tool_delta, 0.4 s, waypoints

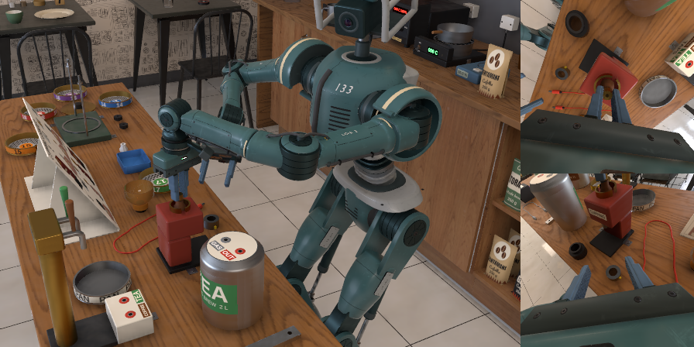R -114 807 1410, -19 58 -79, -97 1 24, 62. L -186 742 1231, -1 100 0, -68 0 -74, 16. Base. Camera 934, 1 49 87, 100 -1 0

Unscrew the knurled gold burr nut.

R500500500 L500500500500500559515 B500500500
